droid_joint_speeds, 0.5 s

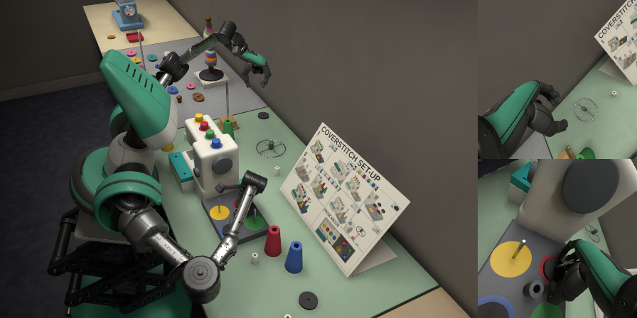R joints 94 56 -68 119 103 -68 -31, 460 -74 38, 1 0 -100, -1 100 0, 36, tips 15 13 111, 15 83 116, 7 45 64, -10 43 56, -22 42 51. L joints 142 59 -78 97 88 -98 38, 558 264 317, -1 0 -100, -100 0 1, 39, tips 15 -20 125, 24 -73 126, 6 -74 126, -10 -40 66, -21 -39 60. Torso joints 87. Base. Camera 305 -1005 1008, 11 77 -63, 99 -15 0

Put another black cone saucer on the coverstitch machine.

[0.00, 0.00, 0.01, 0.00, 0.00, -0.01, 0.00, 0.55, 0.000, -0.002, 0.002, 0.000, -0.002, -0.003, 0.000, 0.000, 0.014, 0.000, -0.004, 0.010, 0.000, -0.001, 0.009, 0.00, 0.00, 0.00, 0.00, 0.00, 0.00, 0.00, 0.60, 0.000, 0.000, 0.000, 0.000, 0.000, 0.000, 0.000, 0.000, 0.000, 0.000, 0.000, 0.000, 0.000, 0.000, 0.000, 0.000, 0.000, 0.000, 0.000]
